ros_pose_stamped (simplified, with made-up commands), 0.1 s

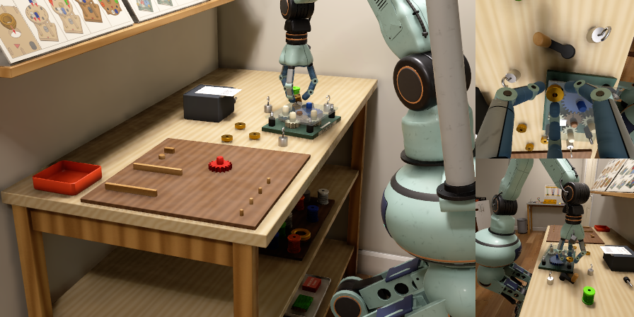R 343 -342 63, 0 0 -100, -82 57 0, 36, tips 0 -26 147, 23 13 147, -22 13 146. Base. Camera -100 1387 554, 32 -88 -36, -94 -33 -1
pose: {position: {x: 0.3426, y: -0.3416, z: 0.0627}, orientation: {x: 0.465, y: -0.885, z: 0.000, w: 0.001}}
gripper: {position: 0.0363}
thumb: {thumb_x: 0.0000, thumb_y: -0.0262, thumb_z: 0.1467}
index: {index_x: 0.0228, index_y: 0.0131, index_z: 0.1466}
middle: {middle_x: -0.0225, middle_y: 0.0130, middle_z: 0.1463}
base: {forward: 0.0000, left: 0.0000, turn_left: 0.000}

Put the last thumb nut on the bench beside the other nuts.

pose: {position: {x: 0.3426, y: -0.3415, z: 0.0628}, orientation: {x: 0.468, y: -0.884, z: 0.000, w: 0.001}}
gripper: {position: 0.0279}
thumb: {thumb_x: 0.0000, thumb_y: -0.0212, thumb_z: 0.1468}
index: {index_x: 0.0188, index_y: 0.0111, index_z: 0.1466}
middle: {middle_x: -0.0185, middle_y: 0.0110, middle_z: 0.1463}
base: {forward: -0.0001, left: 0.0001, turn_left: 0.000}
